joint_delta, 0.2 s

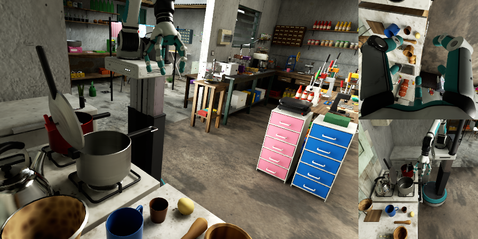R joints -65 24 88 -2 44 -65, 346 608 438, 18 35 -92, -67 73 14, 106, tips 0 -62 147, 57 -19 147, 35 49 147, -35 49 147, -57 -19 147. Torso joints 926. Camera 903 1141 552, -72 -59 -37, -66 75 9

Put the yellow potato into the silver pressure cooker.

R496574432489429401477t500509499i480506497m488483497r512483497l520506497
